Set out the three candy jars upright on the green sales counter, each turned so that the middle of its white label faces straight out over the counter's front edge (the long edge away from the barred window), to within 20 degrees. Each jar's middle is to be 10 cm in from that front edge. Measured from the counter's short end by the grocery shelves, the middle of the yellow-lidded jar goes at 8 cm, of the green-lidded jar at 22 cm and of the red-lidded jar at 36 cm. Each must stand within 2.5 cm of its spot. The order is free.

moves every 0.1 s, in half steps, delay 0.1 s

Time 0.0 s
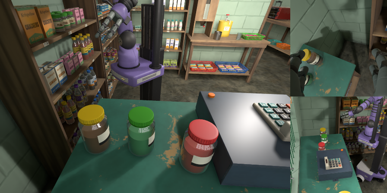C534 R456539421445565448461536585126t518426647i518574647m482574647r482426647e458476527

hold
R503504488499506498500t500506500i500494500m500494500r500506500
R507510469496514491500t500512500i500489500m500489500r500511500
R511516453492524484500t500506502i500492503m500492503r500508503
R510516451485536476500t500518503i500473504m500473504r500527504
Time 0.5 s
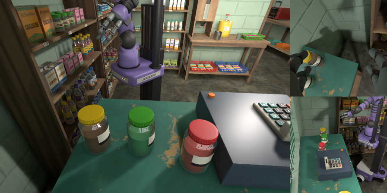C534 R457541415444567451473541587114t518435647i518565648m482565648r482435648e464474520

R510516449482542471500t500500499i500498499m500498499r500502499
R509516447482544471500i500504497m500504497r500496497
R507516446484546472500t500495497i500510496m500510496r500490496
R507516446482546471500t500511501i500484500m500484500r500516500
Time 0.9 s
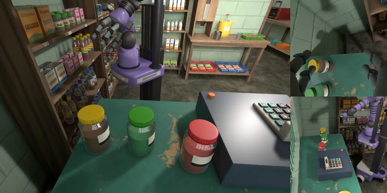C534 R459545404444574461513554583109t518437647i518562647m482562647r482438647e473474505

R507516446483546469500t500528501i500459498m500459498r500541498
R506516448483546469500t500498499i500504499m500504499r500496499
R504516448482544471500t500488498
R504514448482544471500
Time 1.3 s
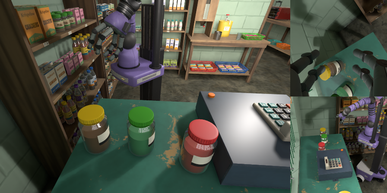C534 R460549392450581470553556564092t518444647i518551648m482551648r482449648e480477491

R504514448483546469500
R503516445483546469500
R502516447482544471500
R502516447482544471500e514524448
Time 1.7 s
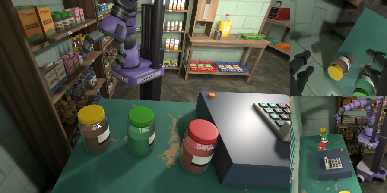C534 R461552382458587475579549537108t518438646i518562646m482562646r482438646e483480481

R502514447483546469500
R504516448483546469500
R500516449482546471500
R500514449482544471500
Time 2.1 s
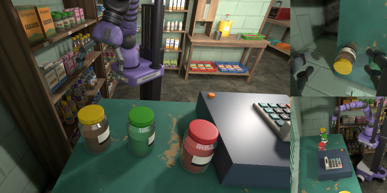C534 R462556369471593475596528495108t518438646i518562646m482562646r482438646e484487466

R502514449482544471500
R502516449482544471500
R501516451485538476500
R501514453490526481500
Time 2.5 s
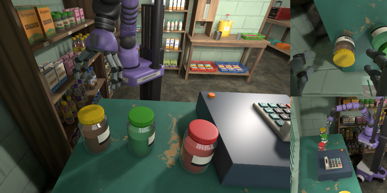C534 R462560357482594471592506462108t518438646i518562646m482562646r482438646e483493457

R502510467493514488500
R501504486497506497500
hold
R500500500
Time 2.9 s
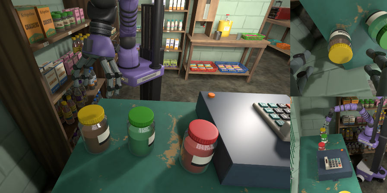C534 R463561352484594470589500455108t518438646i518562646m482562646r482438646e482496454

hold
R499510496
R498528489
R496550481
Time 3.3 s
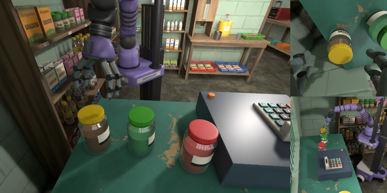C534 R462564351484594470590501455108t518438646i518562646m482562646r482438646e482497452

R494566474
R492572473
R489570475e503532468
R490558481e502530474
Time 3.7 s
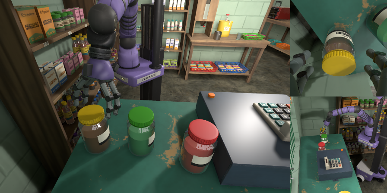C534 R461579346484594470589501455108t518438646i518562646m482562646r482438646e482504445

R493548484e499524479
R493538488e498518483
R494530490e497516487
R497518493e498510491
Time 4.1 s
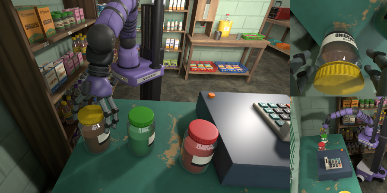C534 R459588343484594470590501455108t518438646i518562646m482562646r482438646e481508441

Re500504498
hold
R500500502
Rt500502500i500499500m500499500r500501500
Rt500509500i500493500m500493500r500507500
